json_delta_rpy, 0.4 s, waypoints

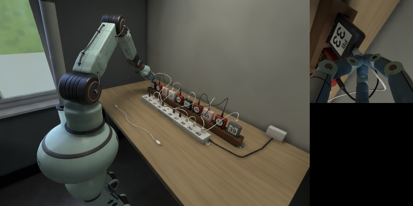R 603 370 139, 71 1 -70, 70 0 71, 0, tips 0 -5 146, 7 6 148, -7 6 149. Base. Camera -100 -619 556, 53 71 -48, 81 -58 3

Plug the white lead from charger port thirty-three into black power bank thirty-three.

{"arm": {"position": {"x": -2.4, "y": -0.3, "z": -12.7}, "rotation": {"roll": -0.2, "pitch": 0.5, "yaw": 0.0}, "thumb": {"thumb_x": 0.0, "thumb_y": 4.7, "thumb_z": -2.5}, "index": {"index_x": -9.5, "index_y": -7.8, "index_z": -5.8}, "middle": {"middle_x": 10.2, "middle_y": -8.6, "middle_z": -6.4}}}
